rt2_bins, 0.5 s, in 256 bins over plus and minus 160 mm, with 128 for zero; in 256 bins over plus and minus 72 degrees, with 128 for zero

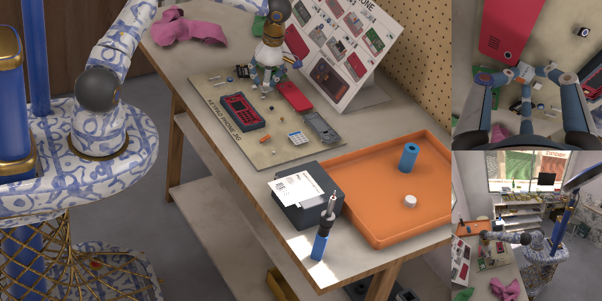R 569 86 27, 0 0 -100, -100 -7 0, 33, tips 0 -22 146, 22 12 147, -23 12 147. Base. Camera -265 -1440 1351, 32 66 -68, 93 -35 10

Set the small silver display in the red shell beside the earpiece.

0 121 123 149 128 128 157 224 128 128 128 128 128 128 128 128 128 128 128 128
